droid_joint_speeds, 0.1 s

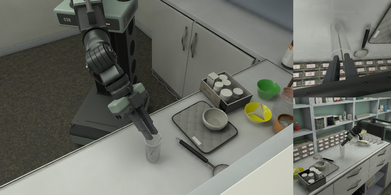R joints -30 128 26 -58 137, 680 476 138, 27 58 -76, -91 42 -1, 13. Torso joints 684. Camera 1046 564 685, -67 -18 -72, -24 97 -2

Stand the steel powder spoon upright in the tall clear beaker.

[0.11, -0.122, 0.37, 0.23, -0.30, 0.88, 0.000]
